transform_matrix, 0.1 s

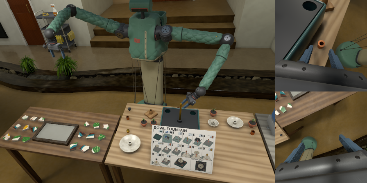R 700 -576 543, 0 0 -100, 0 -100 0, 110. L 509 515 58, 29 -64 -71, -91 -41 0, 50. Base. Camera 1816 702 1263, -71 -34 -62, -37 92 -9
right matrix: 1.000 0.000 -0.001 0.700 0.000 -1.000 0.000 -0.576 -0.001 0.000 -1.000 0.543; gripper: 0.110
left matrix: 0.293 -0.910 0.294 0.509 -0.646 -0.415 -0.641 0.515 0.705 -0.002 -0.709 0.058; gripper: 0.050
base: 0.000 0.000 0.000

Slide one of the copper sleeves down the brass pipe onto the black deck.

right matrix: 1.000 0.000 0.000 0.700 0.000 -1.000 0.000 -0.576 0.000 0.000 -1.000 0.543
left matrix: 0.293 -0.910 0.293 0.511 -0.647 -0.414 -0.641 0.512 0.704 -0.002 -0.710 0.055
